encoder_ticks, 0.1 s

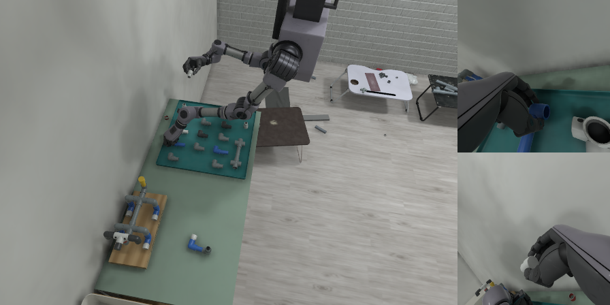R joints 13 -1 87 87 -59 -7, 544 -9 293, -9 99 -12, 96 12 27, 20, tips 15 28 124, 22 63 126, 5 63 125, -12 43 56, -28 40 50. L joints 20 -4 50 -41 -51 70, 560 304 32, 0 0 -100, -66 -75 0, 28, tips 15 -23 124, 22 -66 125, 5 -67 125, -11 -40 63, -27 -38 57. Torso joints 586. Base. Camera 4 1230 1428, 13 -56 -82, -96 -27 3
2194,2032,3043,3041,1373,1966,20,15,28,124,22,63,126,5,63,125,-12,43,56,-28,40,50,2273,2005,2618,1581,1469,2845,28,15,-23,124,22,-66,125,5,-67,125,-11,-40,63,-27,-38,57,586,0,0,2048

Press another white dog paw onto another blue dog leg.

2235,2031,3027,2995,1325,1917,5,17,47,118,21,53,122,5,52,121,-12,42,56,-27,40,51,2261,1999,2709,1621,1404,2784,13,17,-43,119,21,-55,122,5,-57,122,-11,-40,61,-27,-38,55,586,0,0,2048
